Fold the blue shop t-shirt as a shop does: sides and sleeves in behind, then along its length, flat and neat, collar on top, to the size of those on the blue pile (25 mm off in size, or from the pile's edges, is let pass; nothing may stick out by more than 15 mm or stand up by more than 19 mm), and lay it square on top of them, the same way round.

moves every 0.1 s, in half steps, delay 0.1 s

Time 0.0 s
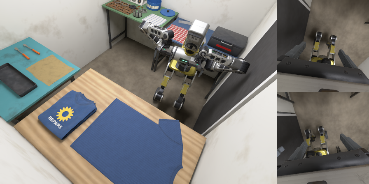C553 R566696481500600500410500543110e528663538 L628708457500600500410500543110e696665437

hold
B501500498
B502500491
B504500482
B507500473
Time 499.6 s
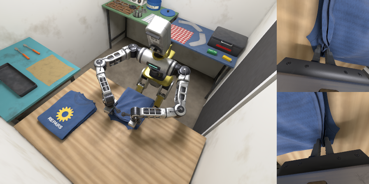C553 R471762389503600506452506412015e446698453 L516762364504600506548493588015e586710369

R496500493498500500500 L496500493497500503500
R496500493498500500508 L497500495497500503508
R496500493 L497500495
R497500495498500500507 L497502495498500500507
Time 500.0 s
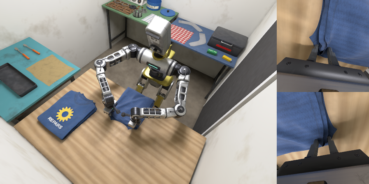C553 R470762387502600504452505412031e446698452 L515762363502600504548496588030e586710369

R496502493 L494502493
R496502493498500500507 L494502493500502500507
R496502493 L496502493
R494502493500500500507 L496502493500500500507
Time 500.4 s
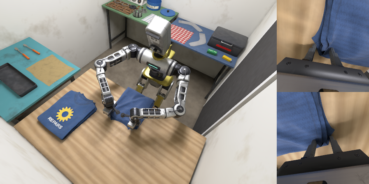C553 R470762386502600503452504412045e447698452 L514762361502600504549496587044e585709369

R494500493 L496502493
R496500493500500500506 L496502493500500500507
R496502493 L496502493
R497502495 L496502493
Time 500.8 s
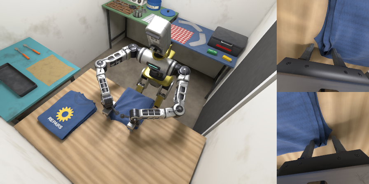C553 R469762384502600503452504412058e447698451 L514762360502600504549496587058e584709370

R499502496504500499500 L497502495504500499500
R500502498507500496500 L498504499507500496500
R500504500511500493500 L500504500509500494500
R500504500509500494500 L500504500509500494500
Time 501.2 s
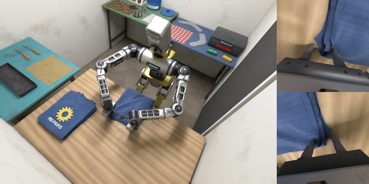C553 R469762384505600509452510413058e449699449 L513763359505600509548490587058e581709370

R500504500505500497500
R500502500
hold
hold
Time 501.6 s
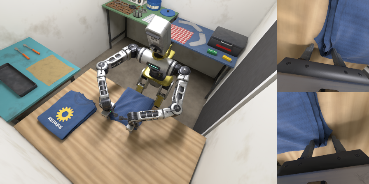C553 R469763384506599511453513413058e450699448 L513763359506599511548488587058e580709371

R500502500502500500500 L500502502500498500497
R500502500505500497493 L502502501502498500493
R500502502505500497500 L502502501
R501500504504500499495 L503502503501500498494
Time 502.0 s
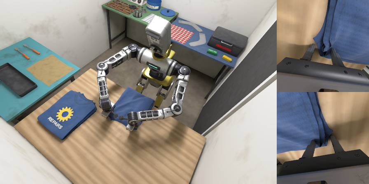C553 R469763384508599514453516413051e451700447 L513763360506599512548487587052e580709371

R501500506504500499500 L503502505503500497500
R503500505503500497490 L503502505503500497493
R503502505503500497490 L503502505503500497500
R503502505504500499497 L503502505503500497495
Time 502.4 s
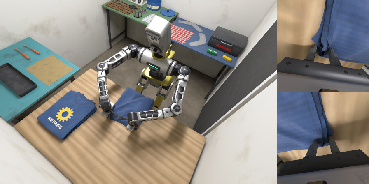C553 R469763385509598516453519414037e451700446 L514763361508599514547484587039e580710371

R503500505505500497490 L503502505503500497500
R503500503505500497496 L503502505505500497495
R503502503507500496504 L501502506505500497500
R503502505507500496497 L501502506505500497495
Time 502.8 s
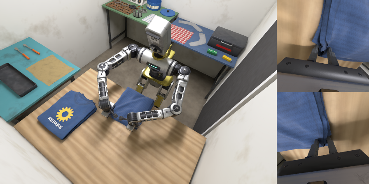C553 R470763386511597520453523415031e452700446 L515763362510598517547480586029e579710371

R503500505509500496500 L504502507507500496500
R504502507509500494490 L504502507509500496495
R503500505509500494500 L503502505509500496500
R501500504511500495497 L503502505509500496494
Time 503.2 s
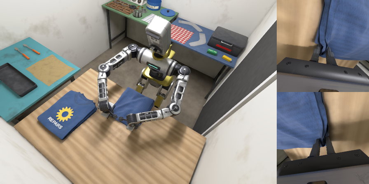C553 R471763387515595526454530416019e454701444 L515763363512597523546474585020e578710371

R501500504509500496500 L503502505507500496500
R503500505505500497492 L503500505505500497492
R503500505 L503500505501500498492
R501502504
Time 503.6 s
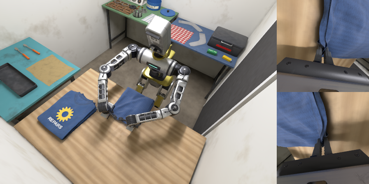C553 R471762388517593531455536418009e456702442 L516762364515595527545469584008e576710372

L500504500500500500500
hold
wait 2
R500504502 L500502502
hold
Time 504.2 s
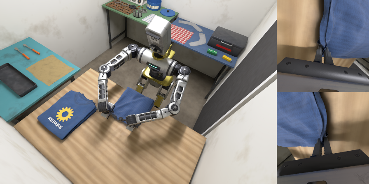C553 R471762388517593532455536418009e456702442 L516762364515595527545469583007e576710372

hold
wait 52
R500492502497500503500 L500492500498500500500
R500482502491500506500 L500482502496500501500
R500478502489498507500 L500474502495498503500
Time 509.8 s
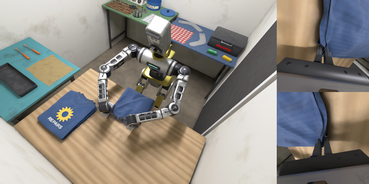C553 R471761389517594531455535418008e455701443 L516762364515595527545469584007e577710372

R500476502489498505495e480478519 L501474504495498503500
R503472505489500507500 L503474503493500504500
R504472507487500507500 L503472505489500507500
R504472507487500507500 L504470507487500507500
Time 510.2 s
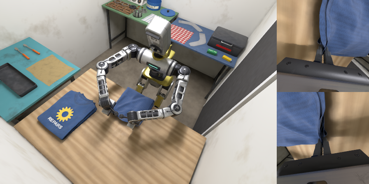C553 R472756389512597523454526415005e450697447 L516756365513597523545474585007e579708370

R504474507487500507500 L504472507487500507500
R504474507487500507500 L504474507487500507500e522482490
R504472507487500507500 L506474507487500507500
R504472507487500507500 L504472509487500507500
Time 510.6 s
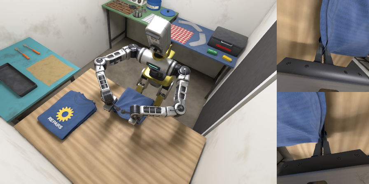C553 R473750391507599513453515413005e446694452 L517750367507599513547485587007e584705368

R504472507489500507500 L504472509487500507500
R504474507489500507500 L504472507487500507500
R504474507487500507500 L503474505489500507500
R503484505 L503486503493500504500
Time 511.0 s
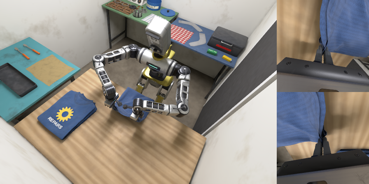C553 R473744393501600504453504412005e443690456 L518744369502600503547497588007e588702367

L500496502
hold
L500500500
hold
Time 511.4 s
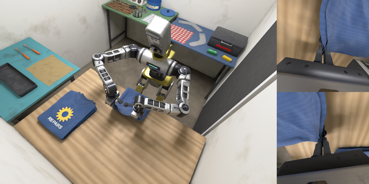C553 R474742393500600501453500412005e442689458 L518742369500600499547500588007e589701367

R500500500498500500500
hold
hold
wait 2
R501484504495500503500 L503482503495500503500
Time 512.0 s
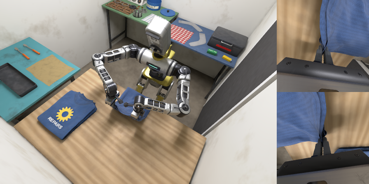C553 R474742393500600500453500412005e442689458 L519742369500600500547500588007e589702367

R504466509487500507500 L506466509489500507500e513470495
R507456513485500508500 L507456513486500510500e517456494
R507458513485500508500 L507458513485500508500
R507460511485500508500e494476518 L507460511487500507500
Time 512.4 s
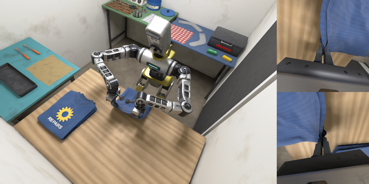C553 R475735395496600491453490412005e440686462 L520735371495600491547510588007e592695366

R507460511485500508500e495472520 L507460511487502507500
R507460511487500507500e496476517 L507458511487502507500e512466499
R505460511488500509500 L507460511485500508500e515454500
R504462507486500510500 L505462511486500510500
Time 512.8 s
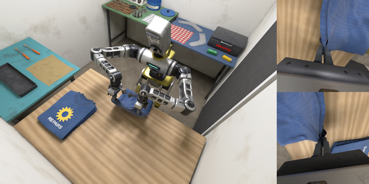C553 R476727398491598482454480414005e439681466 L521727373491598483547520586007e594690366

R504466507484500508500 L504466507486500510500
R503468505484500508500 L503468505484500508500
R503468505484500510500 L503468505484500508500
R503468505484500510500 L503468505484500508500
